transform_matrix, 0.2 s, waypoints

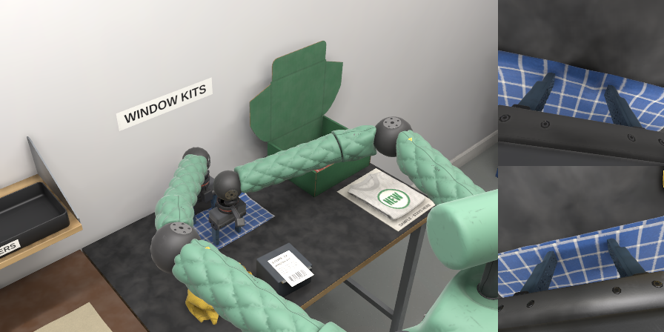R 852 28 16, 8 0 -100, -1 100 0, 77. L 979 28 14, -8 0 -100, 1 -100 0, 76. Base. Camera -197 761 1223, 63 -50 -59, -63 -78 -2
right matrix: -0.996 -0.014 0.083 0.852 -0.014 1.000 0.004 0.028 -0.083 0.003 -0.997 0.016; gripper: 0.077
left matrix: 0.996 0.015 -0.085 0.979 0.015 -1.000 -0.001 0.028 -0.085 0.000 -0.996 0.014; gripper: 0.076
base: 0.000 0.000 0.000

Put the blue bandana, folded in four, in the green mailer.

right matrix: -0.997 -0.014 0.082 0.852 -0.013 1.000 0.005 0.027 -0.082 0.003 -0.997 0.014; gripper: 0.071
left matrix: 0.996 0.014 -0.087 0.979 0.014 -1.000 -0.003 0.028 -0.087 0.002 -0.996 0.011; gripper: 0.069
